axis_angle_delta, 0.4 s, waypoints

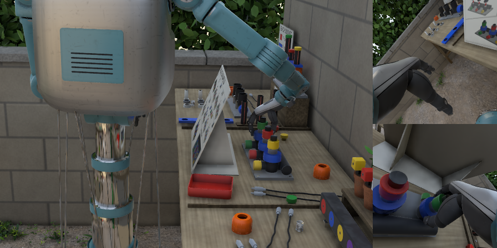R 267 -496 71, 0 0 -100, 27 96 0, 50, tips 15 16 124, 21 82 125, 4 81 125. L 282 -35 94, 0 0 -100, -100 0 0, 96, tips 15 12 123, 21 -106 124, 4 -106 125. Base. Camera -1522 -420 670, 95 11 -31, 12 -99 2

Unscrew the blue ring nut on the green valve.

right position: -0.1 0.0 0.0; rotation: 0.00 0.01 1.00 52.1; gripper: 3.5; thumb: 0.1 1.9 -0.3; index: -0.1 -1.5 -0.2; middle: 0.0 -0.9 -0.1
left position: 0.0 0.0 0.0
base: 0.0 0.0 0.0
